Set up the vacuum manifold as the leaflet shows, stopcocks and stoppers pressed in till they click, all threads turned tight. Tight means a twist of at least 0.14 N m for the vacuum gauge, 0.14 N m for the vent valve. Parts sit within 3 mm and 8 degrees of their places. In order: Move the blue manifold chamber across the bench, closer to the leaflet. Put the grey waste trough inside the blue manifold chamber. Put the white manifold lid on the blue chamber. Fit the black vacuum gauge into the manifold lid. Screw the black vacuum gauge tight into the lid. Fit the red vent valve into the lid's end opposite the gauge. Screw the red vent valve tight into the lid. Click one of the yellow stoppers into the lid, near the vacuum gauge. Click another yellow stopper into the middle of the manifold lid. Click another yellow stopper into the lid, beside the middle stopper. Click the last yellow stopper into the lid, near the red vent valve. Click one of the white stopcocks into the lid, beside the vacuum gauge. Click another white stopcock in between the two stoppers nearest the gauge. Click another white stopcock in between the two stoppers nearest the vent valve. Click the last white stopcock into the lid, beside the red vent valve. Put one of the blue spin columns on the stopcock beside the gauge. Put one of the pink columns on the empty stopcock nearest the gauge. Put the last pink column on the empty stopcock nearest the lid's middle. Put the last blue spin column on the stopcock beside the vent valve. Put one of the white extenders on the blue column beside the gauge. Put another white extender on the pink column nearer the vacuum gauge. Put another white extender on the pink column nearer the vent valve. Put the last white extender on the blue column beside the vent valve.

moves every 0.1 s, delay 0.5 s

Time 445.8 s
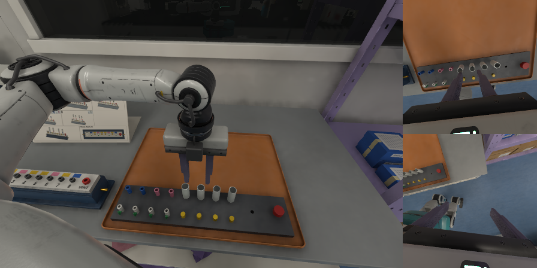C541 R597533247500600500590500455128e601482174 L499600315500600500600500496044e426537327 E527542

L553505490500484499500
L549510491500484499500
L541520492500488499500
L531528495500494499500
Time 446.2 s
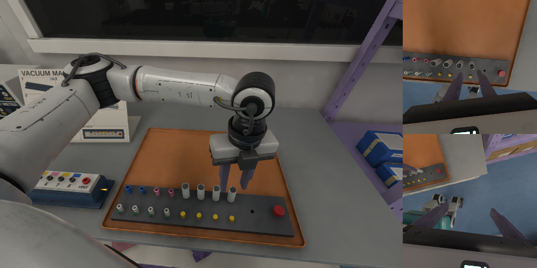C541 R597533247500600500590500455128e601481174 L523601311499600499598501518044e451537329 E527542

L517529498
L504524500
L499513501501500499500
L499504501
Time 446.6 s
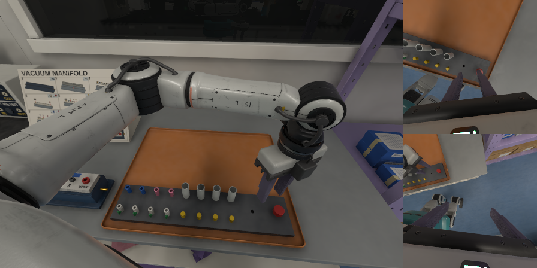C541 R597533247500600500590500455128e601481174 L546603306499600499592501540044e473537323 E527542

hold
hold
L500509501
L500517501
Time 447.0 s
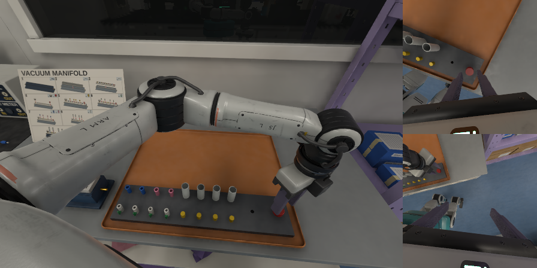C541 R597533247500600500590500455128e601481174 L554615304499600499589501545044e481543319 E527542

L500518500
L500515500
L500509500
L500503500
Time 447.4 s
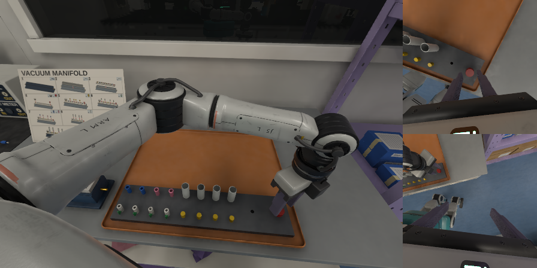C541 R597533247500600500590500455128e601482174 L554616305500600500589500545044e481544319 E527542

hold
L500500500500500500460
L500500500500500500460
L500500500500500500460
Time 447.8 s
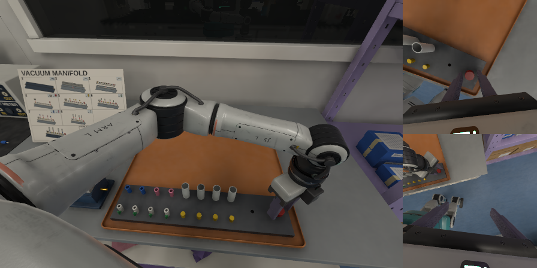C541 R597533247500600500590500455128e601482174 L554623305500600500589500545044e481547319 E527542

hold
L500500500500500500464
hold
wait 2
L500489501
